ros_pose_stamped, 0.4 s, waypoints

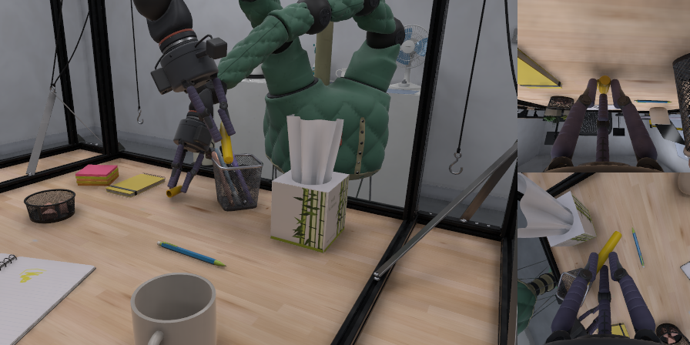R 584 -447 197, 31 37 -88, 82 -57 5, 20. L 367 -511 31, 40 -39 -83, 31 91 -28, 24. Camera 1249 -557 348, -92 25 -31, 25 97 2
right_pose: {position: {x: 0.5843, y: -0.4467, z: 0.1967}, orientation: {x: -0.856, y: -0.455, z: -0.229, w: 0.092}}
right_gripper: {position: 0.0196}
left_pose: {position: {x: 0.3673, y: -0.5108, z: 0.0314}, orientation: {x: 0.121, y: 0.949, z: -0.177, w: 0.232}}
left_gripper: {position: 0.0243}

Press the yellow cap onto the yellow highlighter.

right_pose: {position: {x: 0.5842, y: -0.4465, z: 0.1971}, orientation: {x: -0.856, y: -0.455, z: -0.229, w: 0.091}}
right_gripper: {position: 0.0000}
left_pose: {position: {x: 0.3786, y: -0.4855, z: 0.1622}, orientation: {x: -0.045, y: 0.937, z: -0.297, w: 0.178}}
left_gripper: {position: 0.0000}
